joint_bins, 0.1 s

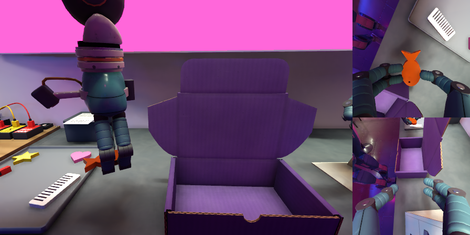R joints 62 91 -56 99 136 -67 12, 434 -293 164, 0 67 -74, 100 -1 0, 52, tips 0 -36 146, 12 33 146, -12 34 147. L joints 120 47 -116 103 -73 56 97, 460 107 91, 4 2 -100, 89 46 5, 30, tips 0 24 129, 12 -23 130, -12 -23 130. Torso joints 470. Base. Head 0 17. Camera 201 0 246, 96 0 -30, 0 -100 0

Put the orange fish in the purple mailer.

128 128 128 128 128 128 128 106 128 128 128 128 128 128 128 128 128 131 113 130 121 132 129 162 30 128 128 128 128 128 128 128 128 128 128 128 128 128 128 128
